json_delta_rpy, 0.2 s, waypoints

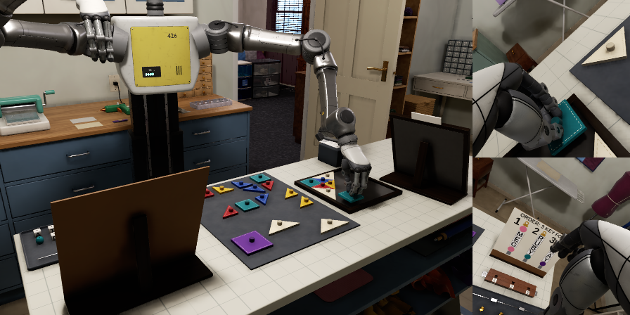R 531 -238 1318, 0 0 -100, 100 0 0, 104, tips 9 -10 133, 25 112 135, 7 113 135, -11 113 131. L 692 472 876, 0 0 -100, -100 0 0, 6, tips 17 -40 134, 25 -64 135, 7 -61 135, -11 -46 62. Base. Camera 1603 -327 1423, -86 37 -35, 39 92 0

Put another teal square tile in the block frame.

{"right": {"position": {"x": -0.1, "y": -0.1, "z": 0.0}, "rotation": {"roll": 0.0, "pitch": -0.1, "yaw": 0.0}}, "left": {"position": {"x": -2.2, "y": -1.5, "z": -11.2}, "rotation": {"roll": 0.0, "pitch": 0.1, "yaw": 1.5}, "grip": 0.00, "thumb": {"thumb_x": -2.1, "thumb_y": -5.7, "thumb_z": -1.6}, "index": {"index_x": -0.7, "index_y": 4.7, "index_z": -1.5}, "middle": {"middle_x": 0.1, "middle_y": 1.3, "middle_z": -0.5}, "ring": {"ring_x": 0.0, "ring_y": 0.0, "ring_z": 0.1}}}
